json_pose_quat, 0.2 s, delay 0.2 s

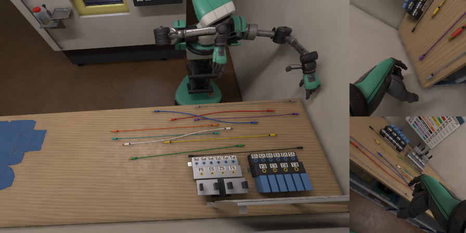R 462 9 224, 0 -6 -100, 100 2 0, 56, tips 15 -2 124, 16 95 125, 6 44 75, -10 40 66, -22 39 60. L 582 546 106, -2 34 -94, -100 -4 0, 56, tips 15 2 124, 16 -95 125, 6 -43 75, -10 -40 66, -22 -39 60. Base. Camera 1149 -251 1003, -45 -2 -89, 5 100 -5
{"right": {"position": [0.462, 0.009, 0.224], "rotation": [0.022, 0.699, 0.714, -0.021], "gripper": 0.056, "thumb": [0.015, -0.002, 0.124], "index": [0.016, 0.095, 0.125], "middle": [0.006, 0.044, 0.075], "ring": [-0.010, 0.040, 0.066], "little": [-0.022, 0.039, 0.060]}, "left": {"position": [0.582, 0.546, 0.106], "rotation": [0.120, -0.709, 0.683, 0.126], "gripper": 0.056, "thumb": [0.015, 0.002, 0.124], "index": [0.016, -0.095, 0.125], "middle": [0.006, -0.043, 0.075], "ring": [-0.010, -0.040, 0.066], "little": [-0.022, -0.039, 0.060]}, "base": [0.000, 0.000, 0.000]}

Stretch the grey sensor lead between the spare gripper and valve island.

{"right": {"position": [0.522, -0.053, 0.146], "rotation": [0.066, 0.685, 0.723, -0.061], "gripper": 0.030, "thumb": [0.016, 0.016, 0.107], "index": [0.017, 0.075, 0.108], "middle": [0.006, 0.043, 0.075], "ring": [-0.010, 0.040, 0.067], "little": [-0.021, 0.039, 0.060]}, "left": {"position": [0.582, 0.546, 0.084], "gripper": 0.030, "thumb": [0.016, -0.016, 0.107], "index": [0.017, -0.074, 0.108], "middle": [0.006, -0.044, 0.074], "ring": [-0.010, -0.040, 0.067], "little": [-0.021, -0.039, 0.060]}}
